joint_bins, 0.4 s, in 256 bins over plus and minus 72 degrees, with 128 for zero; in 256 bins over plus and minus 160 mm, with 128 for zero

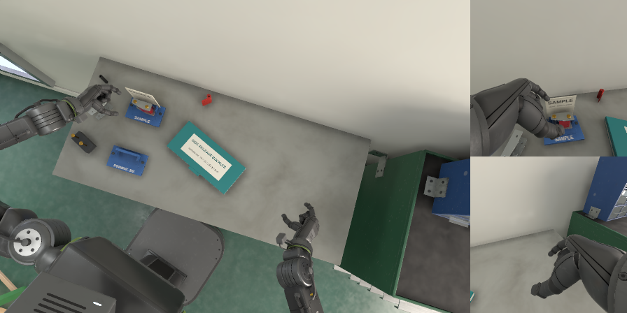R joints 94 88 -107 136 38 -48 111, 463 -267 1001, 29 51 -81, 87 -50 0, 41, tips 13 3 105, 12 76 106, 5 36 63, -9 34 56, -18 33 50. L joints 87 104 -95 133 59 -38 85, 433 351 1021, 29 -51 -81, -87 -50 0, 34, tips 13 -7 104, 13 -71 105, 5 -36 62, -8 -33 56, -18 -32 51. Torso joints 733. Base. Camera 370 -91 1911, 14 7 -99, 56 -83 2

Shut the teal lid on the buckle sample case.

done
